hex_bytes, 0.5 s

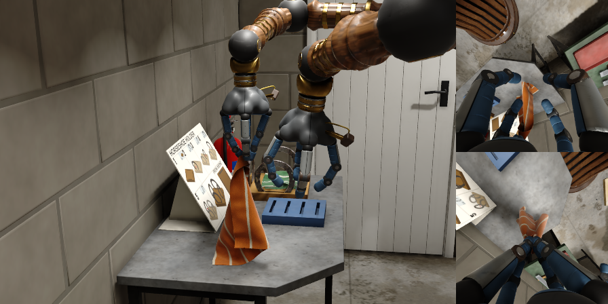R 40 373 1392, 0 100 0, -7 0 -100, 3, tips 0 -6 182, 9 4 183, 1 16 179, -12 0 181. L 154 390 1179, -11 98 14, -7 13 -99, 69, tips 0 45 179, 45 0 179, 0 -44 179, -45 0 178. Base. Camera 682, -1 26 97, 100 3 0

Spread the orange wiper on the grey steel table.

800800800800800800FFF800800800800800800800800800800800800800800800800800800A4F800800800800800800800800800800800800800800800
